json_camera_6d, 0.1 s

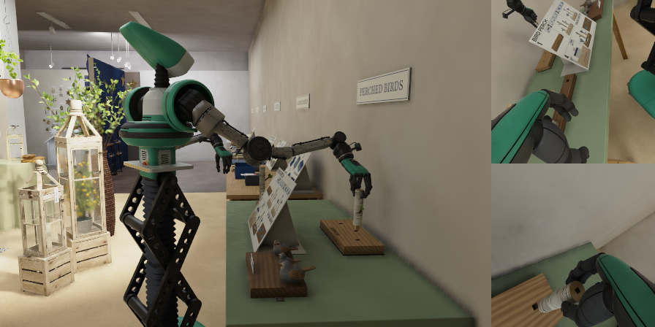R 427 115 1363, -1 99 12, 55 11 -83, 24, tips 15 28 124, 24 66 125, 6 67 125, -10 43 56, -22 42 51. L -130 39 2013, 0 99 13, -62 -10 78, 50, tips 15 -14 124, 24 -79 125, 6 -79 125, -10 -41 66, -22 -39 60. Base. Camera 1309, 0 -99 -13
{"right": {"position": [0.427, 0.115, 1.363], "rotation": [0.838, -0.061, 0.542, 0.545, 0.106, -0.832], "gripper": 0.024, "thumb": [0.015, 0.028, 0.124], "index": [0.024, 0.066, 0.125], "middle": [0.006, 0.067, 0.125], "ring": [-0.010, 0.043, 0.056], "little": [-0.022, 0.042, 0.051]}, "left": {"position": [-0.130, 0.039, 2.013], "rotation": [-0.786, 0.077, -0.614, -0.619, -0.102, 0.779], "gripper": 0.050, "thumb": [0.015, -0.014, 0.124], "index": [0.024, -0.079, 0.125], "middle": [0.006, -0.079, 0.125], "ring": [-0.010, -0.041, 0.066], "little": [-0.022, -0.039, 0.060]}, "base": [0.000, 0.000, 0.000]}

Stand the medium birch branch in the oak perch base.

{"right": {"position": [0.428, 0.123, 1.365], "rotation": [0.838, -0.062, 0.541, 0.545, 0.097, -0.833], "gripper": 0.009, "thumb": [0.017, 0.053, 0.115], "index": [0.022, 0.053, 0.121], "middle": [0.006, 0.054, 0.120], "ring": [-0.010, 0.044, 0.055], "little": [-0.021, 0.042, 0.051]}, "left": {"position": [-0.130, 0.039, 2.013], "rotation": [-0.786, 0.077, -0.614, -0.619, -0.102, 0.779], "gripper": 0.050, "thumb": [0.015, -0.014, 0.124], "index": [0.024, -0.079, 0.125], "middle": [0.006, -0.078, 0.125], "ring": [-0.010, -0.041, 0.066], "little": [-0.021, -0.039, 0.060]}, "base": [0.000, 0.000, 0.000]}
